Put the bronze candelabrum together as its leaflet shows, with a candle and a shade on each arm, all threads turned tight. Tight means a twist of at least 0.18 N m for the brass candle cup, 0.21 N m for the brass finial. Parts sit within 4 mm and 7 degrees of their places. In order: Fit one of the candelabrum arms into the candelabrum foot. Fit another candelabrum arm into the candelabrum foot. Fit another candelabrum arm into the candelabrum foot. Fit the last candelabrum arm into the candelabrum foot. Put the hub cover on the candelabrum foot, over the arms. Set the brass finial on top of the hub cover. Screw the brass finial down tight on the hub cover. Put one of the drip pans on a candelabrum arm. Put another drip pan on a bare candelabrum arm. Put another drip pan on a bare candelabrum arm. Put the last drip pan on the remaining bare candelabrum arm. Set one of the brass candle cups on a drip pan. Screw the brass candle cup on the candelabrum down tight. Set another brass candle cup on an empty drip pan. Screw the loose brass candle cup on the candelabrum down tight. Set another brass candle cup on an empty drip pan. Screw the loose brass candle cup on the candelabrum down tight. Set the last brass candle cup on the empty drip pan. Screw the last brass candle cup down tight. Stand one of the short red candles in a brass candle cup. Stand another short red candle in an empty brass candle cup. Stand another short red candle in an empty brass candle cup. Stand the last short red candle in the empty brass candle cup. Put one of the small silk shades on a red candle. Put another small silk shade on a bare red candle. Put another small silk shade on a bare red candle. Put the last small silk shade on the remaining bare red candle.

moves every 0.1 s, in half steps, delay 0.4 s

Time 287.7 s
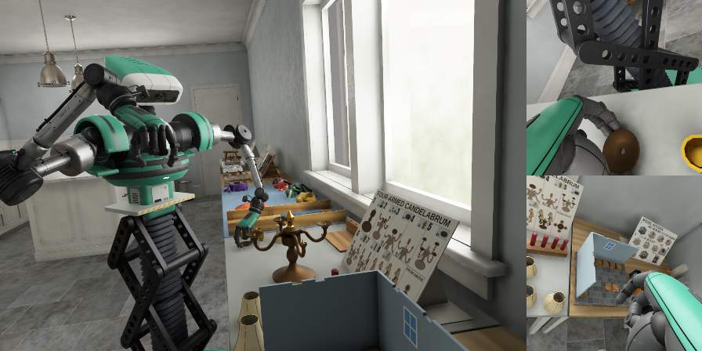C509 R439520436500600500593500462040t515509617i515585618m506543574r490540566l478539559e350524446 L471632608500600500574500567052t515488625i523421626m507422626r490460566l479461560e470518668

Lt501486499i500504499m500506499r500500497l501500497
Lt501484498i500507499m500507498
Lr500500497l501499497
Lt501485498i499508499m499509498r500500497l501499497
Lr500500497
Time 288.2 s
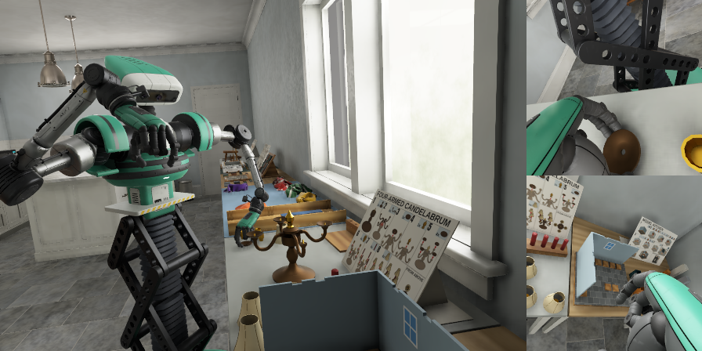C509 R439520436500600500593500462040t515509617i515585618m506543574r490540566l478539559e350524446 L471632608500600500574500567049t515488624i524423625m507424625r490460565l479461558e470518668

Lr500500497l500500498
hold
L500490500r500499497l500500498
L500474500
L501460497
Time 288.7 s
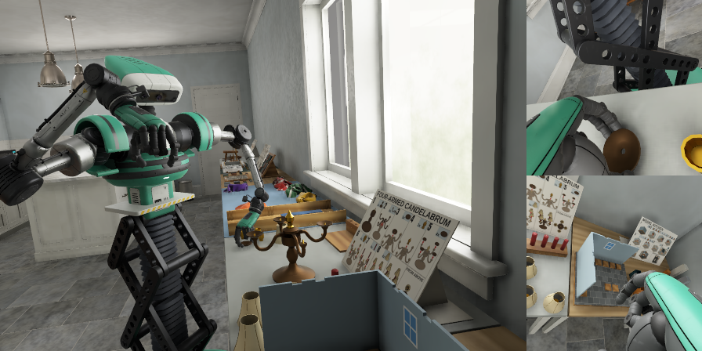C509 R439520436500600500593500462040t515509617i515585618m506543574r490540566l478539559e350524446 L471632608500600500574500567048t515487624i524423625m506424625r490460560l479460554e470518668

L504454492m501507498r499499499l500499499
L506456484
L511462476500494500500
L518460462500490500500t500485498r500499499l500499499
L527452446500488500500
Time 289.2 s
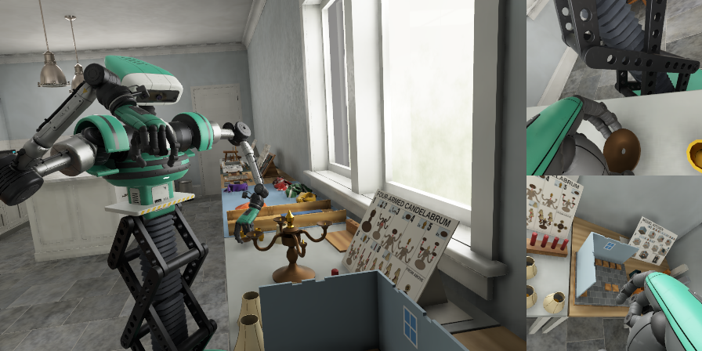C509 R439520436500600500593500462040t515509617i515585618m506543574r490540566l478539559e350524446 L471625608500600500574500567048t515487624i524423625m506424625r490459557l479460552e469513669

L532440431498486501500
L535434422498484501500
L536430416500484500500
L538428415500482500500
L538428415500482500500
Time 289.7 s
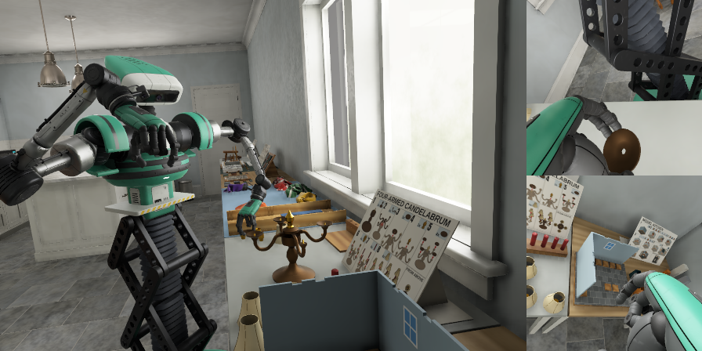C509 R439520436500600500593500462040t515509617i515585618m506543574r490540566l478539559e350524446 L477613596500600500568500573048t514487624i524423625m507424625r490458556l478459551e469511669

L538428415500482500500
L539428414500482500500
L539428414500482500500e532542462
L538430415500484500500e538540451
L538430415500484500500
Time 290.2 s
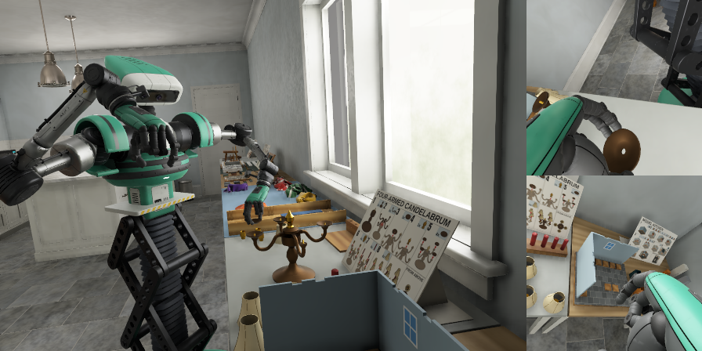C509 R439520436500600500593500462040t515509617i515585618m506543574r490540566l478539559e350524446 L486595575500600500556500583048t514487624i524423625m507424625r490458556l478458551e473518665

L538430415498482501500
L538428415498482501500t502485498r500499500
L538428415500480500500
L539432414499476498500
L541444409499476498500
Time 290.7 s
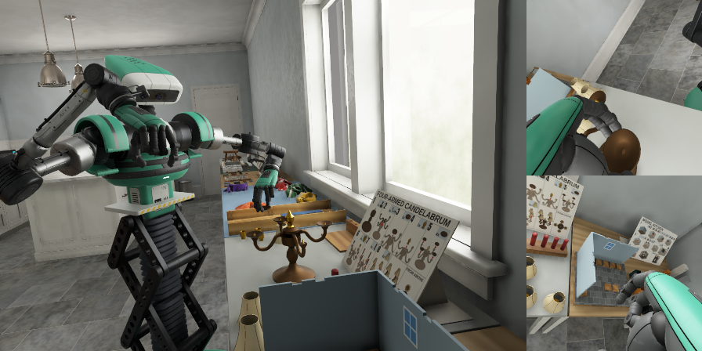C509 R439520436500600500593500462040t515509617i515585618m506543574r490540566l478539559e350524446 L497576553499600500542500591048t514487624i524423625m507424625r490458556l478458551e483529652

L543462402500480500500
L546486398500484500500
L547510397499486498500e519502401
L547530400499486498500
L546542403499484498500
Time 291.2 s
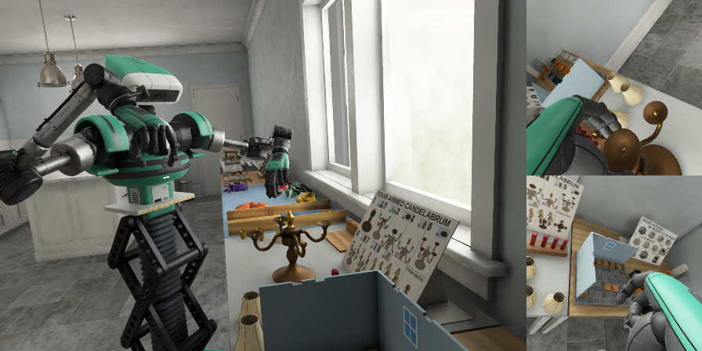C509 R439520436500600500593500462040t515509617i515585618m506543574r490540566l478539559e350524446 L507561530499600500524500597048t515487624i524423625m507424625r490457556l478459551e493533630

L540546412498484497500
L536544424498484497500
L529540443499488498500
L521538462499492498500
L511538481
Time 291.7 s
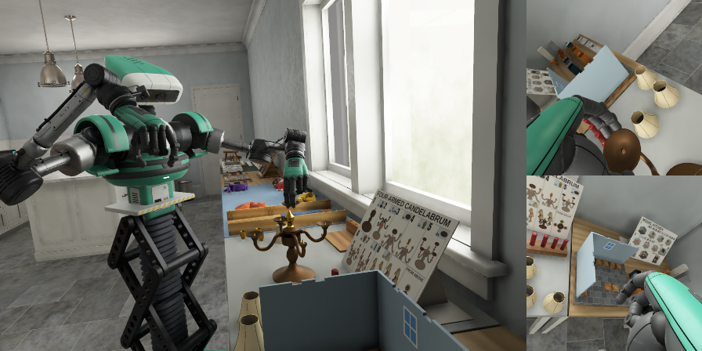C509 R439520436500600500593500462040t515509617i515585618m506543574r490540566l478539559e350524446 L519567504498600500511500599048t515487624i524423625m507424625r490457556l478459551e495534604

L504536492
L502526499
L500512500
hold
hold
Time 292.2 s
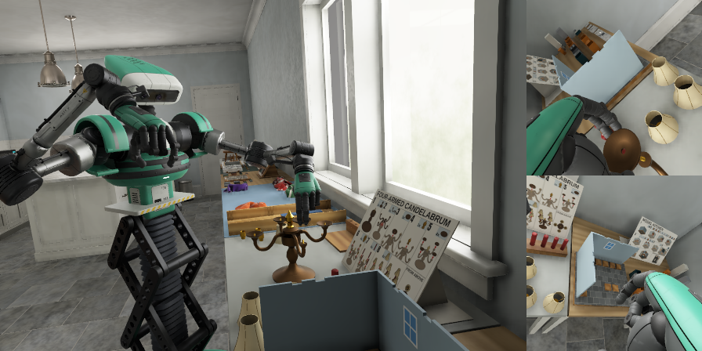C509 R439520436500600500593500462040t515509617i515585618m506543574r490540566l478539559e350524446 L524577495499600500505500600048t515487624i524423625m507424625r490457556l478459551e493536594

L498508501
L499518503
L499526503
L498526501
L498522501
L498518501
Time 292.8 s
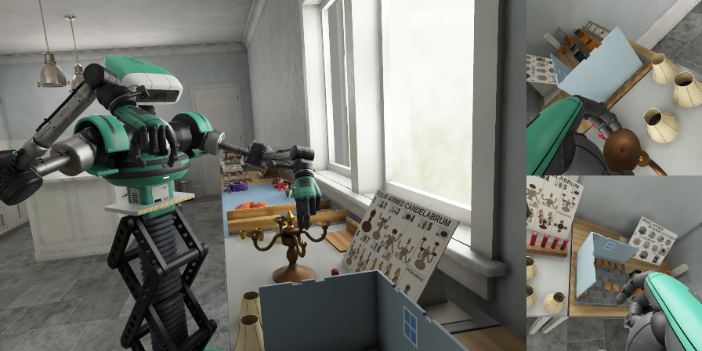C509 R439520436500600500593500462040t515509617i515585618m506543574r490540566l478539559e350524446 L524580495499600500505500600048t515487624i524423625m507424625r490457556l478459551e493538594

L498516501
L500514500
hold
hold
hold
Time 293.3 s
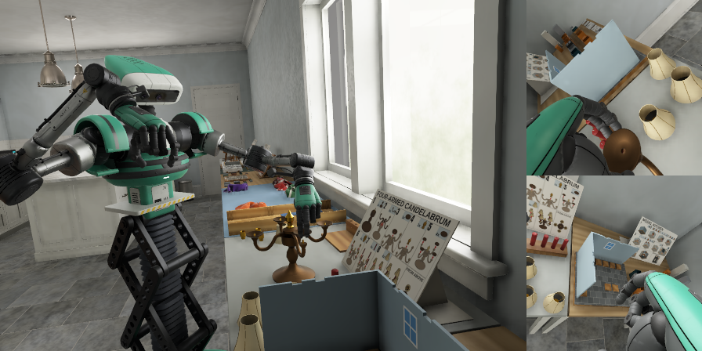C509 R439520436500600500593500462040t515509617i515585618m506543574r490540566l478539559e350524446 L524586495499600500505500600048t515487624i524423625m507424625r490457556l478459551e492540594

L499500503
L499504503
L501506502
L500506500
L500506500
L500506500
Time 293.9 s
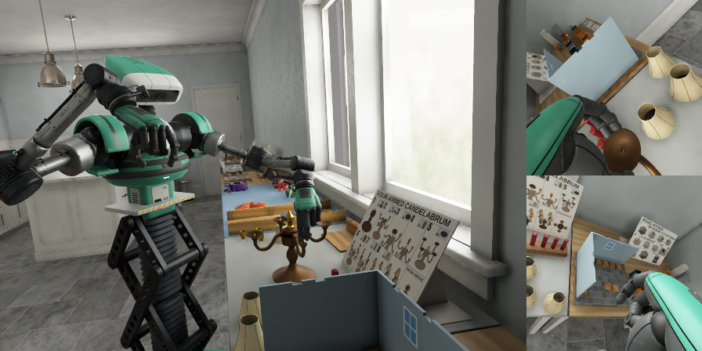C509 R439520436500600500593500462040t515509617i515585618m506543574r490540566l478539559e350524446 L524587495499600500505500600048t515487624i524423625m507424625r490457556l478459551e491541594

hold
hold
hold
L500502500
L500506500
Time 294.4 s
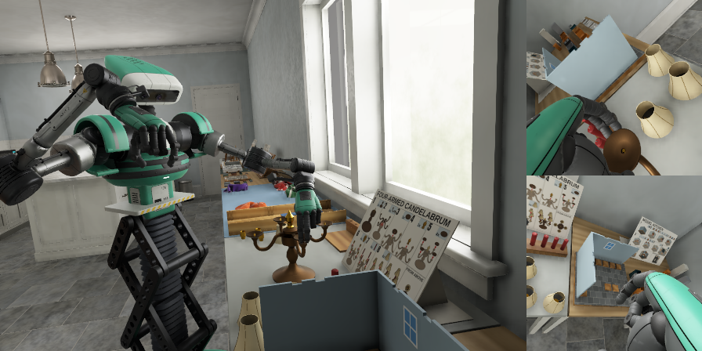C509 R439520436500600500593500462040t515509617i515585618m506543574r490540566l478539559e350524446 L524589495499600500505500600048t515487624i524423625m507424625r490457556l478459551e491541594

L499510498
L500510500
L500508500
hold
hold
hold
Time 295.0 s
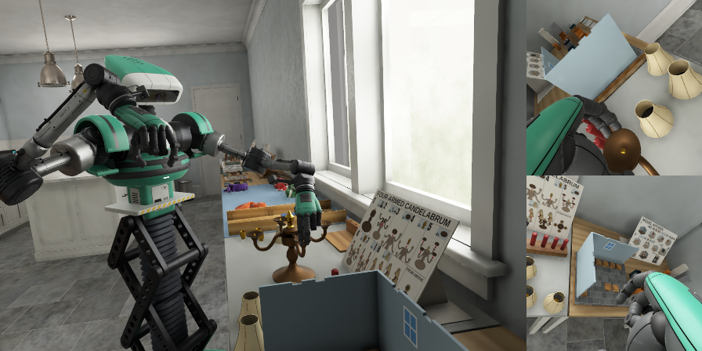C509 R439520436500600500593500462040t515509617i515585618m506543574r490540566l478539559e350524446 L524591495499600500505500600048t515487624i524423625m507424625r490457556l478459551e491542594

Lt500492500i499504500m500504500
Lt500499500i500501500m500501500
Lt500501500i500499500m500499500
Lt500501500i500498500m500498500
Lt500502500i500497500m500498500
Lt500502500i500497500m500497500
Lt500506500i500492500m500491500r500502503l500501503
Lt500504500r500503504
Lr500502507l501502506
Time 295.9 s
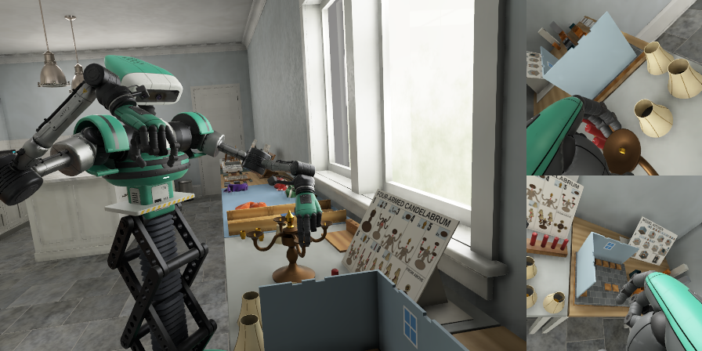C509 R439520436500600500593500462040t515509617i515585618m506543574r490540566l478539559e350524446 L524592495499600500505500600053t515489624i524421626m507422625r490457556l478459551e491542594

Ll500501504
L498490501r500500504l500500502
L498474501l500500502e509486506
L501460502r500500502
L501456504
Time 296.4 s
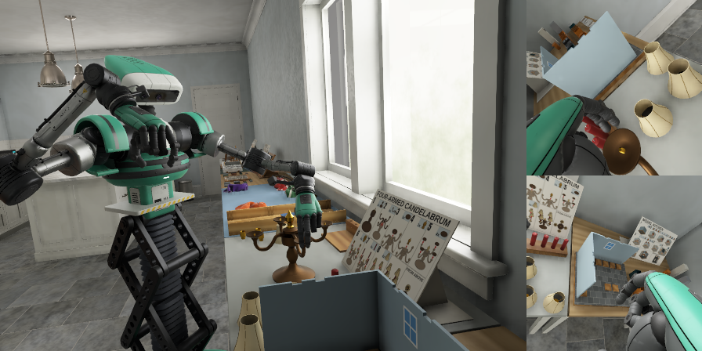C509 R439520436500600500593500462040t515509617i515585618m506543574r490540566l478539559e350524446 L524592495499600500505500600066t515494624i524413626m507413625r490460563l478461556e491542594

L497456509l501500501
L495460518500504500500l501500501
L492460532500508500500t500499500i500501500
L486458548500514500500
L482452564500520500500t500498500m500501500
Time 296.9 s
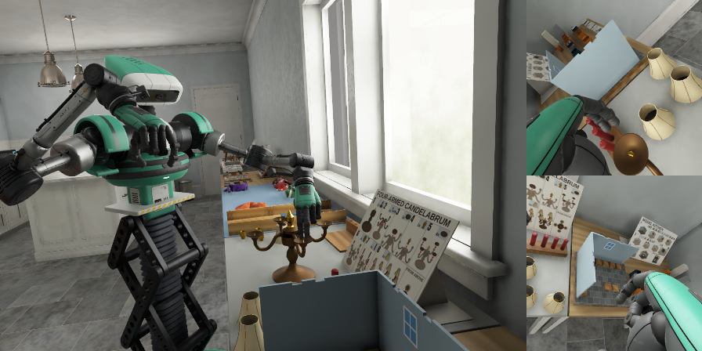C509 R439520436500600500593500462040t515509617i515585618m506543574r490540566l478539559e350524446 L523583496499600500505500600066t515494624i524413626m507413625r490460566l478461559e493539596

L478446579501522502500t500493500i500503500m499504500r500500499l500500499
L476440587501524502500t500498500i500501500m500501500r500500501l500500501
L476438590501524502500t500494500i500504500m500503500r500500499l500500499
L475440593501524502500t500501500i500501500m500501500r500500501l500500501e501474574
L474446596501522502500
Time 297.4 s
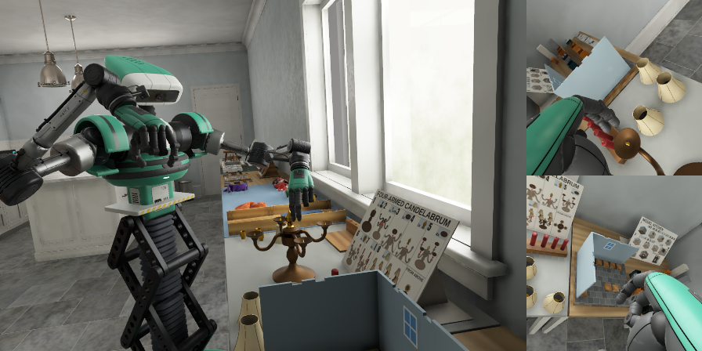C509 R439520436500600500593500462040t515509617i515585618m506543574r490540566l478539559e350524446 L520571509500600500518500598062t515491624i524414626m507414625r490460566l479461559e495536609

L474460599501522502500t500502500
L472484602501522502500
L473506604501526502500t500497500i500501500m500502500r500500499
L474528599501532502500t500492500i500504500m500504500r500500497l500500498
L475542593501532502500t500498500i500501500m500501500r500500499l501500500
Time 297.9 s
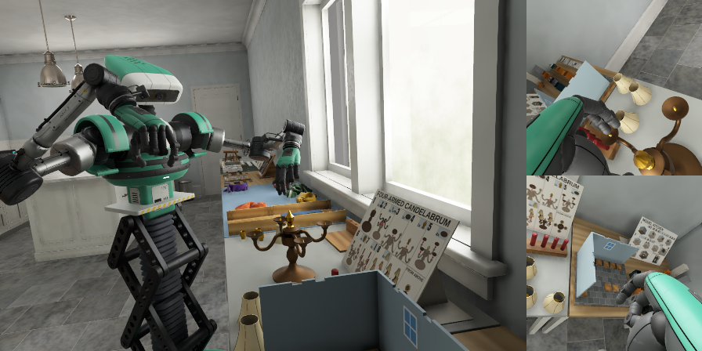C509 R439520436500600500593500462040t515509617i515585618m506543574r490540566l478539559e350524446 L513557533500600500537500593058t515490624i524417626m506416625r490460566l479461560e494531629

L475554593501530502500t500501500i500501500r500500501
L475558593501526502500t500502500m500500499l500500501
L475560593501524502500i500501500m500501500
L475558593501524502500t500498500
L475558593500524500500t500493500i500503500m500503500r500500498l500500498
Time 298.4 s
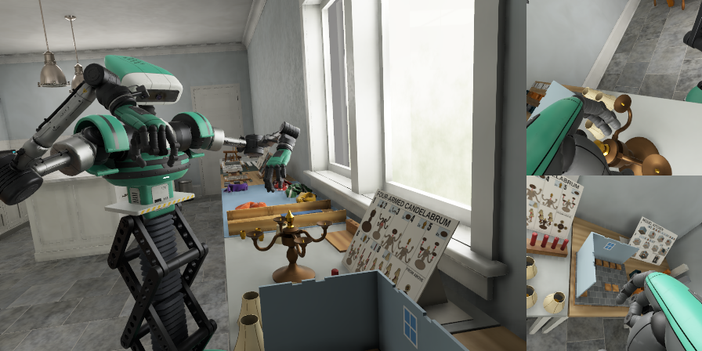C509 R439520436500600500593500462040t515509617i515585618m506543574r490540566l478539559e350524446 L506564558500600500559500580053t515486624i524419626m506418626r490460565l479461559e485528649

L475558593502524499500t500499500i500501500m500501500r499500500l501500500
L475558593502524499500i500501500m500501500
L475558593501524502500t500502500i500501500m500501500r500500501l500500501
L475558593501524502500
L477558592500524500500t500498500i500501500
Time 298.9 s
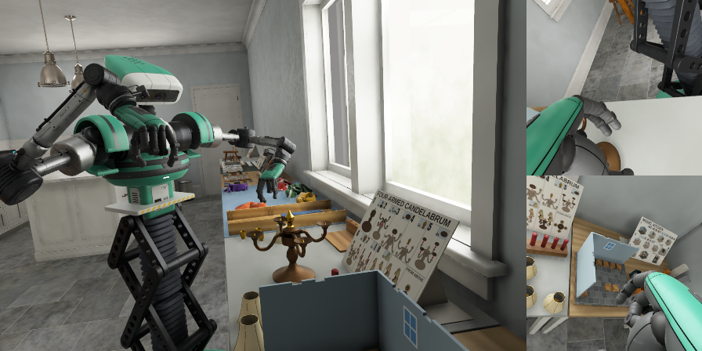C509 R439520436500600500593500462040t515509617i515585618m506543574r490540566l478539559e350524446 L499580582500600500575500566047t515483625i524421626m506421625r490460565l479461559e475518664

L477558592500526500500t500493499i500503499m500503499r500500498l500500498
L475556593500524500500t500498500i500501500m500501500r500500499l501500500
L475556593500524500500t500495500i500504500m500503500l500500499
L476556590502524499500t500499500i500500501m500500501r500500501l500500501
L476556587502524499500t500501500i500501500m500501500
